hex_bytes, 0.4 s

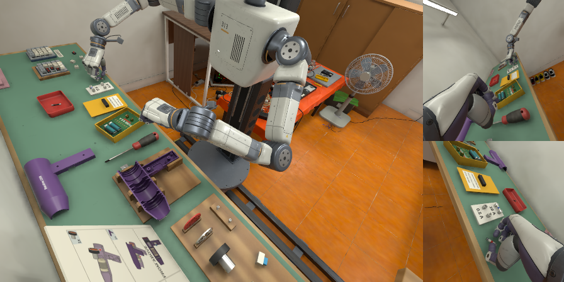R -459 595 896, 0 100 0, -20 0 -98, 6, tips 18 32 106, 18 62 108, 6 43 74, -10 40 66, -22 39 60. L -126 466 498, -41 87 28, 72 50 -49, 0, tips 21 -44 81, 18 -48 124, 6 -44 74, -10 -41 66, -22 -39 60. Base. Camera 1399, 11 73 68, 99 -14 0

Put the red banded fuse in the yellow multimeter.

801800852800800800EE6800800800800800800800800800800800800800800800800800800800800800FFF800800800800800800800800800800800800800800800800800800
